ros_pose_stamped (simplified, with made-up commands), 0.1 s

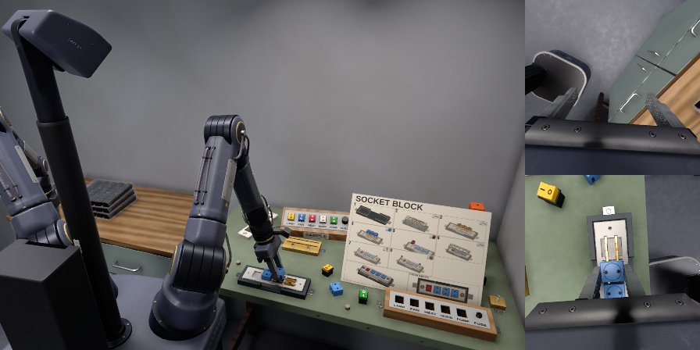R 391 -321 60, -4 -32 -95, -99 11 0, 35. L 331 472 180, 0 0 -100, 92 40 0, 110. Base. Camera -561 -511 877, 88 21 -43, 22 -97 -3
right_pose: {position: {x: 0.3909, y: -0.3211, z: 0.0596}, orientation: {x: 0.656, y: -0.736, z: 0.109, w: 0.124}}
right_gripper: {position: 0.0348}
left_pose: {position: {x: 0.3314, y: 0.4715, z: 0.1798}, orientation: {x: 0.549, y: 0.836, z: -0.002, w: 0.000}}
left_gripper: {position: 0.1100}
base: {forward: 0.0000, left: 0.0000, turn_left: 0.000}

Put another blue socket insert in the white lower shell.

right_pose: {position: {x: 0.3909, y: -0.3210, z: 0.0483}, orientation: {x: 0.656, y: -0.736, z: 0.109, w: 0.124}}
right_gripper: {position: 0.0248}
left_pose: {position: {x: 0.3312, y: 0.4714, z: 0.1798}, orientation: {x: 0.549, y: 0.836, z: -0.002, w: 0.000}}
